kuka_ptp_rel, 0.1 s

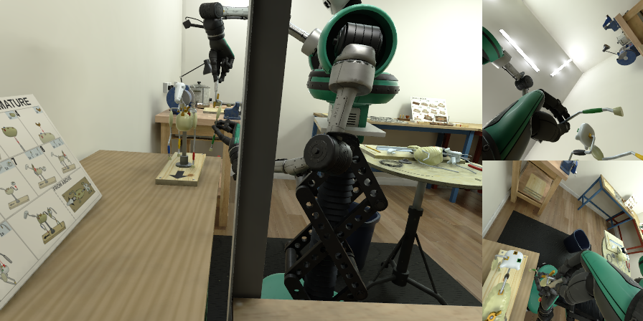R joints 122 11 -113 80 -59 104 -18, 433 -19 1179, -4 25 -97, -23 -94 -24, 4, tips 15 37 124, 24 56 126, 6 56 125, -10 43 56, -22 42 51. L joints 6 21 -45 85 3 52 -60, 427 -24 1004, 89 -27 36, 42 77 -47, 1, tips 15 -38 124, 23 -54 125, 6 -54 126, -9 -40 60, -21 -40 53. Torso joints 368. Base. Camera 177 1103 1190, 12 -96 -26, -99 -15 7

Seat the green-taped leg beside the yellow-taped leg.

R: GRIP(0.0)
L: GRIP(2.7)
L: SET_thumb({thumb_x -0.1, thumb_y 1.1, thumb_z 0.1})
L: SET_index({index_x 0.1, index_y -1.0, index_z -0.1})
L: SET_little({little_x -0.2, little_y 0.0, little_z 0.9})
